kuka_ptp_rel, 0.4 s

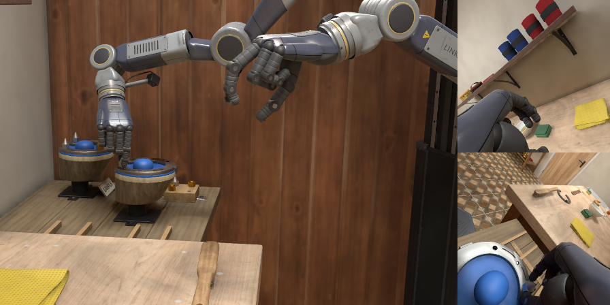R joints 40 48 -9 28 39 -95 -121, 482 -409 147, 0 0 -100, 13 99 0, 8, tips 16 31 124, 16 64 125, 6 43 74, -10 40 66, -22 39 60. L joints -13 -14 10 130 5 -49 -1, 453 168 361, 50 -7 -87, -86 7 -50, 36, tips 15 -21 125, 24 -72 125, 6 -72 125, -10 -40 66, -21 -39 59. Torso joints 819. Base. Camera 847 976 501, -40 -89 -23, -91 41 2

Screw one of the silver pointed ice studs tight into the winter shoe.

R: PTP_REL {A1 1.34, A2 -7.01, A3 3.26, A4 11.34, A5 0.14, A6 2.94, A7 12.61}
R: GRIP(5.3)
R: SET_thumb({thumb_x 0.0, thumb_y 0.7, thumb_z 0.1})
R: SET_index({index_x 0.2, index_y -4.3, index_z 0.1})
L: GRIP(35.6)
